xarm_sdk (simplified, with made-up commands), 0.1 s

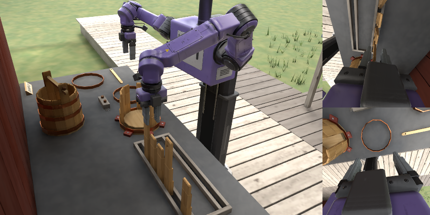R 329 -249 1053, 0 0 -100, -16 -99 0, 94. L 552 311 1036, 0 0 -100, 99 -17 0, 30. Base. Camera 1002 1007 1595, -49 -70 -52, -82 57 1
right.set_servo_cartesian([329.4, -249.2, 1052.9, 180.0, -0.2, -9.0])
right.set_gripper_position(850)
left.set_servo_cartesian([552.1, 311.3, 1036.5, -179.8, 0.2, 80.4])
left.set_gripper_position(270)
base.move(0.0, 0.0, 0.0)

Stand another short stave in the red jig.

right.set_servo_cartesian([330.0, -249.5, 1052.9, 180.0, -0.2, -9.0])
left.set_servo_cartesian([554.4, 322.8, 994.3, -179.9, 0.2, 80.8])
